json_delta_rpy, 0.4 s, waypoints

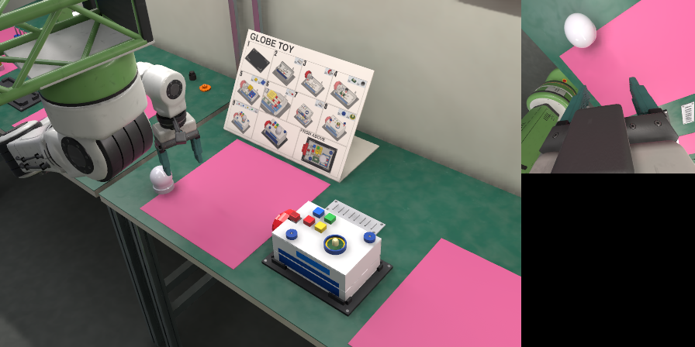R 604 337 127, 0 -3 -100, 99 -14 1, 75. Base. Camera 84 -771 1068, 43 64 -64, 79 -61 -8

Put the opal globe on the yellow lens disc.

{"arm": {"position": {"x": -24.7, "y": 95.3, "z": -41.4}, "rotation": {"roll": -0.5, "pitch": -0.7, "yaw": -11.9}}}
